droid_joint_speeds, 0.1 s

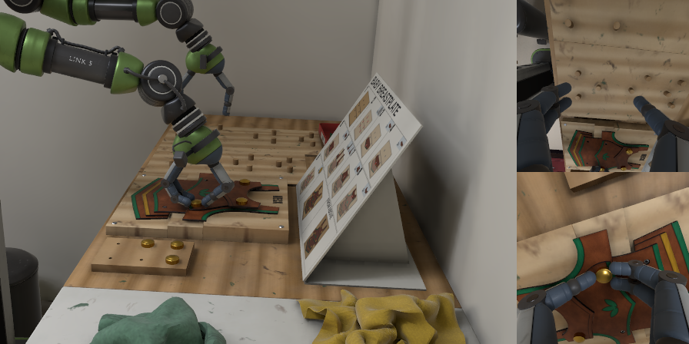R joints -7 -13 89 -23 -40 -144, 421 -206 9, 1 0 -100, -96 27 -1, 17, tips 0 -17 130, 12 17 130, -12 17 130. L joints -10 -16 108 -4 -52 -173, 419 167 104, -1 -1 -100, 100 -8 -1, 89, tips 0 53 145, 12 -52 147, -12 -53 146. Torso joints 832. Base. Camera 465 -1261 453, 6 94 -33, 100 -5 4

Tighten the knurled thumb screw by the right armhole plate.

[-0.17, 0.06, -0.04, -0.63, -0.36, 1.12, 0.91, 0.000, -0.037, -0.008, 0.000, -0.019, 0.000, 0.000, -0.019, 0.000, 0.00, 0.00, 0.00, 0.00, 0.00, 0.00, 0.29, 0.000, 0.000, 0.000, 0.000, 0.000, 0.000, 0.000, 0.000, 0.000, 0.000, 0.000, 0.000, 0.00]
